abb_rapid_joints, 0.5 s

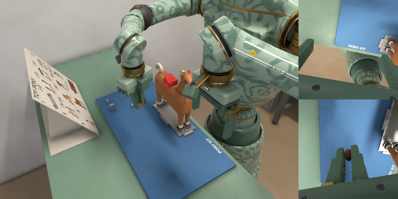R joints 100 1 -83 65 -133 119 94, 545 27 187, 0 0 -100, -94 -33 0, 11. L joints 101 54 -72 114 149 -136 -69, 445 253 253, 0 0 -100, -2 -100 0, 110. Torso joints 283. Base. Camera 740 539 657, -32 -70 -64, -87 48 -8
T_ROB_R: MoveAbsJ [99.7,0.9,-82.9,65.1,-133.4,119.0,94.3], vmax, fine, tool0;
T_ROB_R: g_MoveTo 11.2;
T_ROB_L: MoveAbsJ [100.9,54.2,-72.4,113.5,149.4,-136.0,-69.3], vmax, fine, tool0;
T_ROB_L: g_MoveTo 110.0;
Set_torso [283.0];
Set_base [0.0,0.0,0.0];

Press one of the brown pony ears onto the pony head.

T_ROB_R: MoveAbsJ [109.3,0.4,-80.2,78.6,-127.0,126.9,90.3], vmax, fine, tool0;
T_ROB_R: g_MoveTo 0.0;
T_ROB_L: MoveAbsJ [101.0,54.2,-72.4,113.6,149.4,-136.0,-69.3], vmax, fine, tool0;
